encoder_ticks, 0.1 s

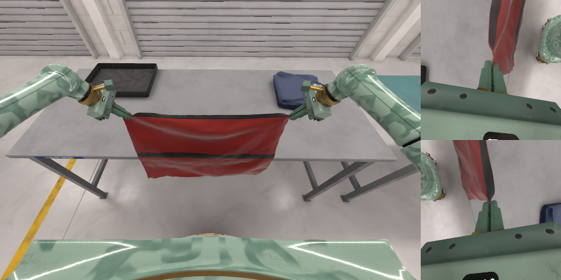R joints 50 48 -44 80 103 -90 -48, 544 -319 1034, 24 34 -91, 97 1 25, 3. L joints 63 53 -66 75 116 -76 -62, 550 321 1035, 23 -42 -88, -96 5 -27, 2. Torso joints 465. Base. Head 0 54. Camera 103 0 1493, 58 0 -81, 0 -100 0
2615,2596,1545,2956,3218,1024,1497,3,2760,2651,1296,2899,3367,1181,1345,2,465,0,0,2048,2047,2666

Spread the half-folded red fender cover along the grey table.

2617,2593,1545,2950,3218,1023,1494,0,2761,2648,1296,2893,3368,1178,1344,0,465,4,0,2048,2049,2666
